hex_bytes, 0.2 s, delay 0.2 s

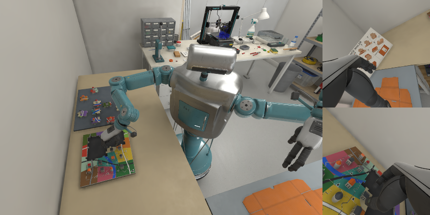R -227 720 475, -7 100 -2, -94 -8 -33, 15, tips 16 25 124, 16 67 126, 7 43 68. L 455 451 292, 0 100 0, 59 0 81, 96, tips 15 12 123, 21 -106 124, 4 -106 125. Base. Camera 1578, 3 68 74, 100 -5 0

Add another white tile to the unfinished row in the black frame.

55F8927CB82B7FD7FCDEE8008008007FC7EF8027FA800814800800800800800800000800800800800800800800800800800800800
